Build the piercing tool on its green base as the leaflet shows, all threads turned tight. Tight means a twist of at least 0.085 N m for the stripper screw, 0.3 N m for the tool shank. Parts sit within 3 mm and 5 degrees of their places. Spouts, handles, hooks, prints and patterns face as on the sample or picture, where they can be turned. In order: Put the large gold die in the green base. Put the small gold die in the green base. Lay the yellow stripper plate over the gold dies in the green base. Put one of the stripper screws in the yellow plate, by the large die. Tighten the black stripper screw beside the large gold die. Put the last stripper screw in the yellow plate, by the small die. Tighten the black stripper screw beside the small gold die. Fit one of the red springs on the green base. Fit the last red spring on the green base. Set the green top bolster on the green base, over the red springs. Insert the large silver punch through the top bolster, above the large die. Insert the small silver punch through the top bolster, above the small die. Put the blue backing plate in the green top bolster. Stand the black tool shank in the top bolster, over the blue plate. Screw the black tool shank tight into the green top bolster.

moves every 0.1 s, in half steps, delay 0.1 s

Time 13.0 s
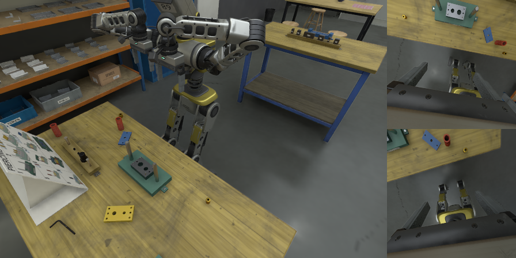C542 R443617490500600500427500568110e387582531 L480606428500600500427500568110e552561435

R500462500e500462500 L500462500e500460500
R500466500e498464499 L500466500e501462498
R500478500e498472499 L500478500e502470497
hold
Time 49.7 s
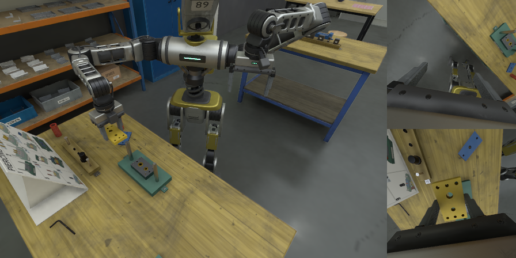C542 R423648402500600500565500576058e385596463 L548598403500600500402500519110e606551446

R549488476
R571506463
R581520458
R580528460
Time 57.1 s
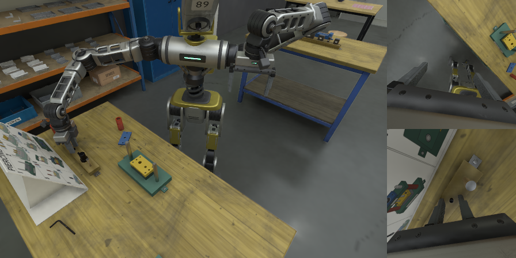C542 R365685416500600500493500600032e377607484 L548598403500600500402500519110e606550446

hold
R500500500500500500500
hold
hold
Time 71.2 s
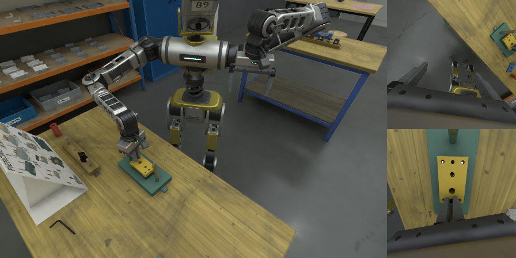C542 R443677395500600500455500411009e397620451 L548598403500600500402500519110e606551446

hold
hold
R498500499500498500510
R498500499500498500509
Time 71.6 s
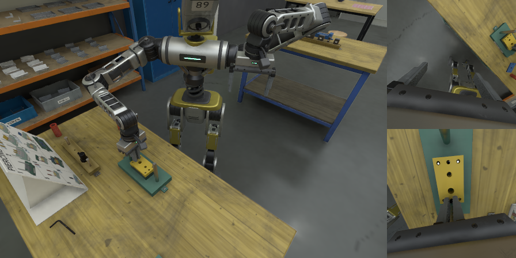C542 R443677395500600500446500416009e397620451 L548598403500600500402500519110e606551446

hold
hold
R500498500500476500500
R500500500500434500500
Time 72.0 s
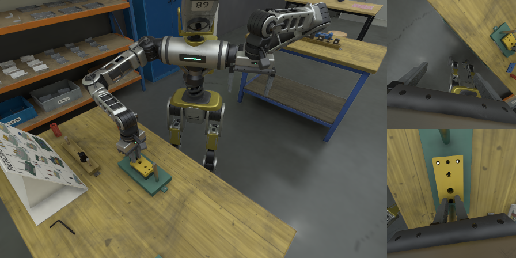C542 R442677395500600500446500416018e397620451 L548598403500600500402500519110e606551446

R500500500499404502500
R500500500499394502500
R500500500500392500500
R500500500500394500500
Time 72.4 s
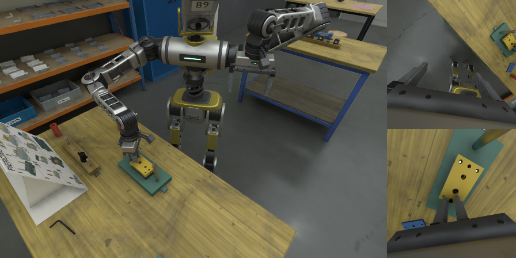C542 R442677395500600500506500400018e397618450 L548598403500600500402500519110e606551446

R499500502500394500500
R502500501500392500500
R500500500500392500500e500486496
R500500500500394500500
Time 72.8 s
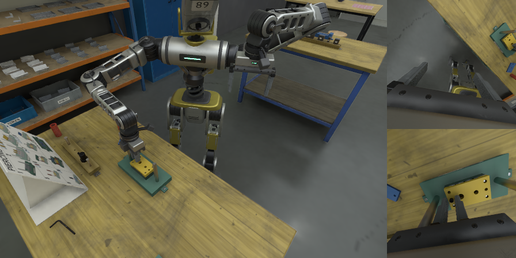C542 R442677395500600500576500435018e396616450 L548598403500600500402500519110e606551446

R500500500500394500500
R500500500500392500500
R501498498500392500500
R500500500500394500500
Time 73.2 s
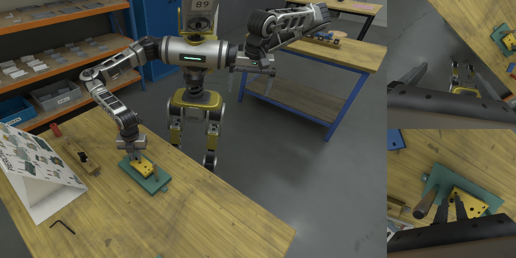C542 R442677395500600500599500511018e396614450 L548598403500600500402500519110e606550446

R500500500500394500500
R500500500500394500500
R500500500500392500500
R500500500500392500500
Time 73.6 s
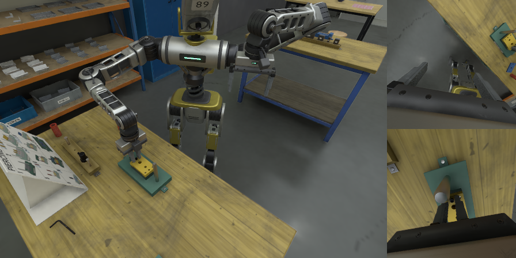C542 R442677395500600500562500579018e396613449 L548598403500600500402500519110e606550446

R500500500500394500500
R500500500500394500500e499486497
R500500500500392500500
R500500500500392500500
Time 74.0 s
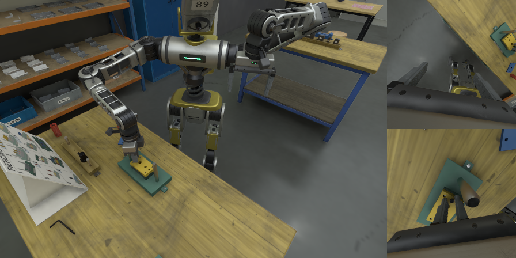C542 R442677395500600500486500599018e396611449 L548598403500600500402500519110e606550446

R500500500500394500500
R500500500500394500500
R500500500500394500500
R500500500500392500500
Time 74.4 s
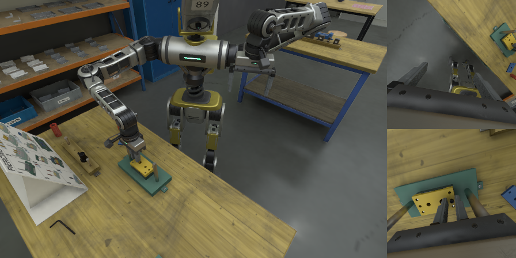C542 R442677395500600500419500558018e396610449 L548598403500600500402500519110e606550446

R500500500500416500500
R500500500500460500500
hold
hold
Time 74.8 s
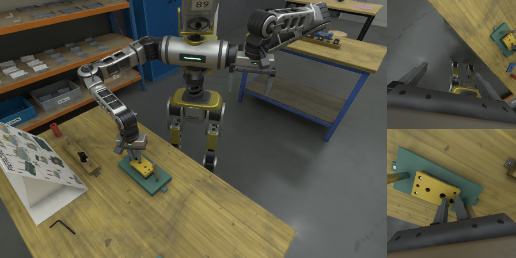C542 R442677395500600500400500504018e396609449 L548598403500600500402500519110e606550446

R500500500499500502483
hold
hold
hold
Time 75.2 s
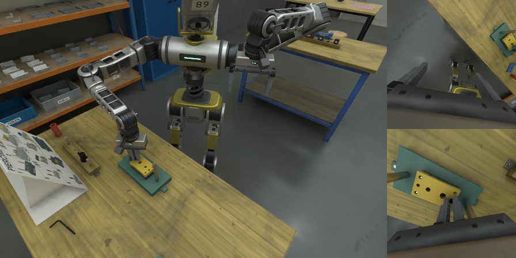C542 R442677395500600500400500503009e396609448 L548598403500600500402500519110e606550446

R500500500500526500500
R500500500500568500500
R500500500500596500500
R500500500500604500500
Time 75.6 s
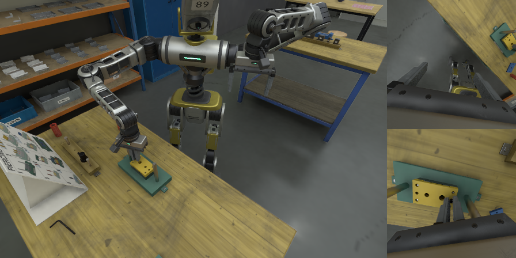C542 R442677395500600500404500527009e396610449 L548598403500600500402500519110e606550446

R500500500500606500500e500500500
R500500500500606500500
R500500500500606500500
R500500500498608499500
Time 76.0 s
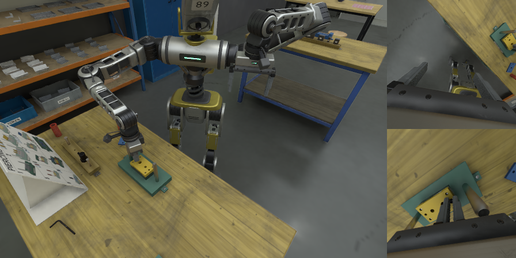C542 R442677395500600500451500587009e396610449 L548598403500600500402500519110e606550446

R501500498498608499500
R501500498498606499500
R501500498498606499500
R501500498498606499500e500502500
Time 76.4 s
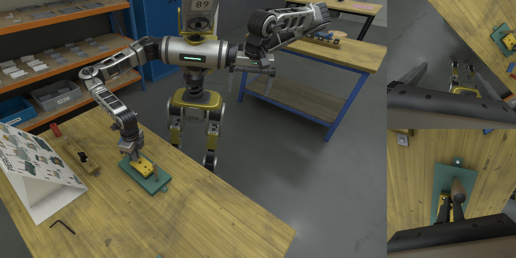C542 R442677395500600500539500592009e396612449 L548598403500600500402500519110e606550446

R501500498498606499500
R501500498498608499500
R499500497498608499500
R500500496498606499500
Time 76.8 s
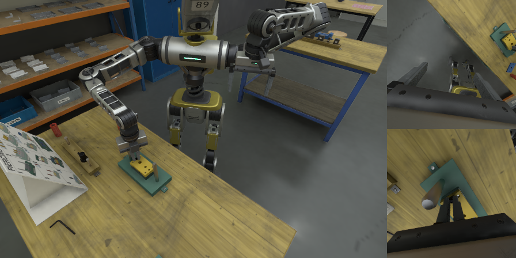C542 R442677395500600501589500545009e396613449 L548598403500600500402500519110e606551446

R499500497498606499500
R499498497500608500500
R499498497500608500500
R498500496499606502500
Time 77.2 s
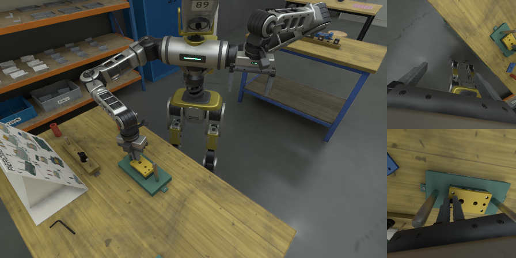C542 R443677395500600501594500467009e396615450 L548598403500600500402500519110e606551446

R498500496499606502500e500500500
R498498496499608502500
R498498496499608502500
R497498498499606502500
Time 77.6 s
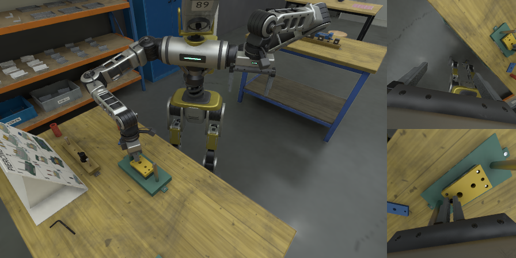C542 R443677395500600500532500405009e396617450 L548598403500600500402500519110e606551446

R497498498499606502500
R497498498500606500500
R497498498500584500500
R498498499499540502500
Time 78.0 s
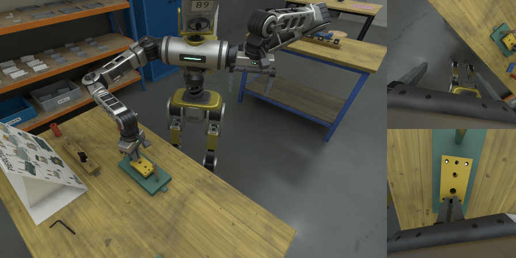C542 R443677395500600500456500410008e397619451 L548598403500600500402500519110e606551446

R498498499499510502500
hold
hold
R497498501500500500510
R497498501500500500509
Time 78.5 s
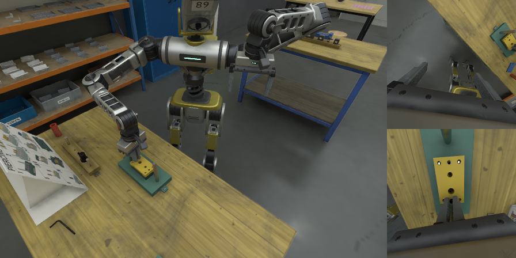C542 R443677395500600500447500415008e397620451 L548598403500600500402500519110e606551446

hold
hold
R500502500500476500500
R500502500500434500500
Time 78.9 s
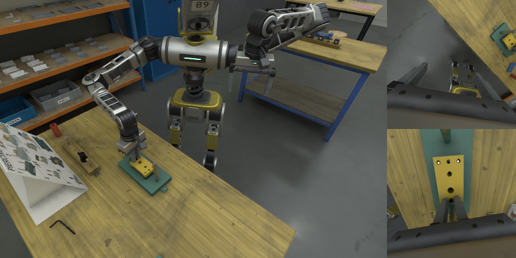C542 R442677395500600500447500415017e397620451 L548598403500600500402500519110e606551446

R500500500500404500500
R500500500499394502500
R500500500499394502500
R500500500500394500500
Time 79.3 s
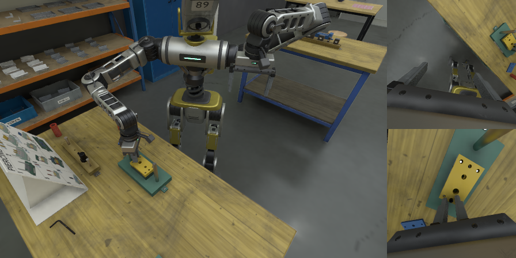C542 R442677395500600500507500400017e397618450 L548598403500600500402500519110e606551446

R500500500500392500500e498482496
R500500500500392500500
R500498500500394500500
R500500500500394500500
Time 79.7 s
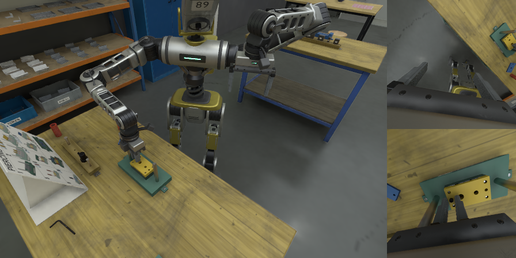C542 R442677395500600500577500436017e396615450 L548598403500600500402500519110e606551446

R500500500500394500500
R500500500500394500500
R500500500500394500500
R500500500500394500500
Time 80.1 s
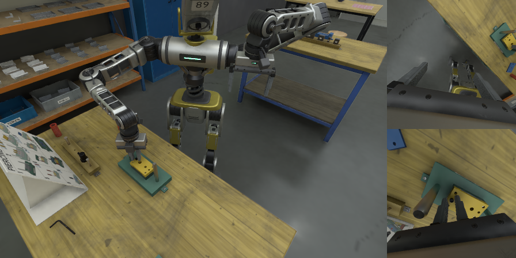C542 R442677395500600500600500501017e396614450 L548598403500600500402500519110e606551446

R500500500500392500500
R500500500500392500500
R500500500500394500500
R501500498500394500500
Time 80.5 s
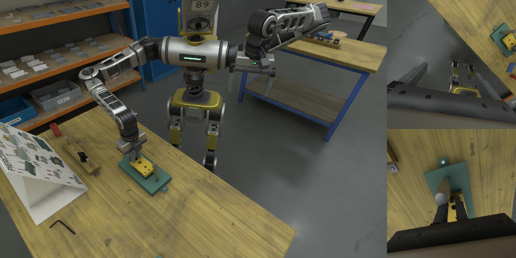C542 R442677395500600500561500579017e396613449 L548598403500600500402500519110e606551446

R501500498500394500500
R500500500500394500500
R499500502500394500500e499486497
R499500502500392500500
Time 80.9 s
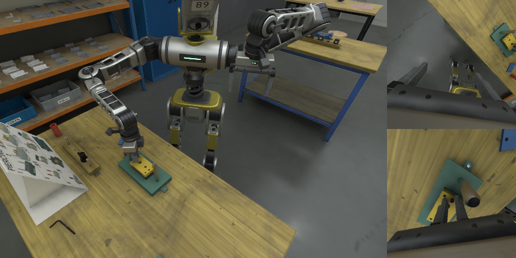C542 R442677395500600500496500600017e396612449 L548598403500600500402500519110e606551446

R500498500500392500500
R500500500500394500500
R501500498500394500500
R500500500500394500500
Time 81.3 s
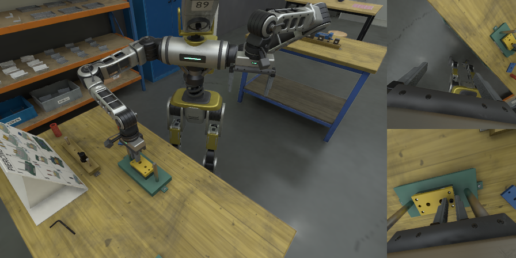C542 R442677395500600500419500558017e396609449 L548598403500600500402500519110e606551446

R500500500500418500500
R500500500500460500500
hold
hold
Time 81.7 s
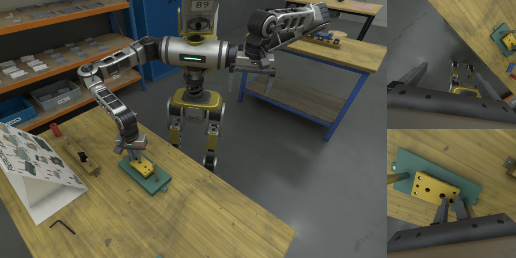C542 R442677395500600500400500504017e396609448 L548598403500600500402500519110e606551446

R500500500500500500483
hold
hold
hold
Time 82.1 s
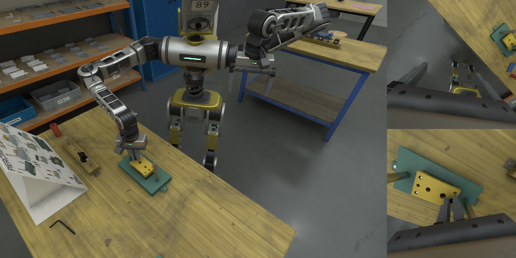C542 R442677395500600500400500504009e396609448 L548598403500600500402500519110e606551446

R500500500500524500500
R500500500500568500500
R500500500500596500500
R500500500500604500500
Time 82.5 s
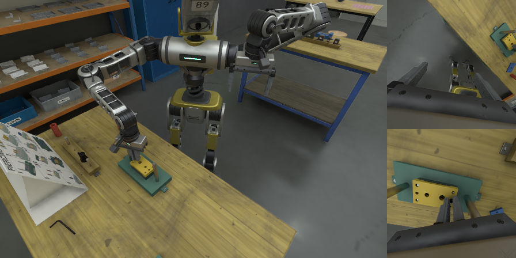C542 R442677395500600500407500536008e396609449 L548598403500600500402500519110e606551446

R500500500500606500500
R500500500500608500500e500500500
R500500500500608500500
R500500500500606500500
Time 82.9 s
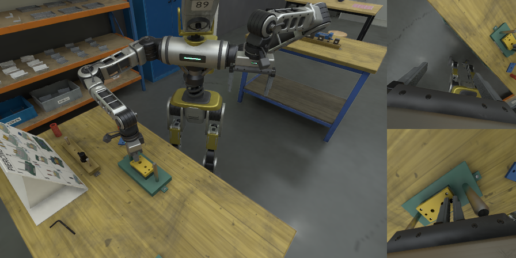C542 R442677395500600500461500592008e396610449 L548597403500600500402500519110e606551446

R501500498500606500500
R501500498500606500500
R501500498500606500500
R501500498500608500500
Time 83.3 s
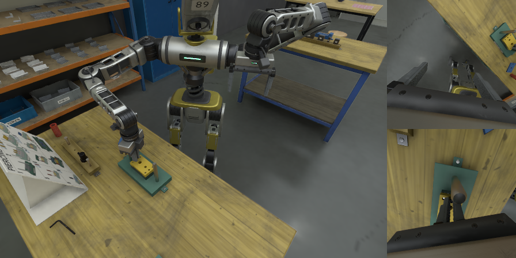C542 R442677395500600500530500595008e396612449 L548598403500600500402500519110e606551446

R501500498500608500500
R501500498500606500500e500502500
R499500497500606500500
R499500497498606499500
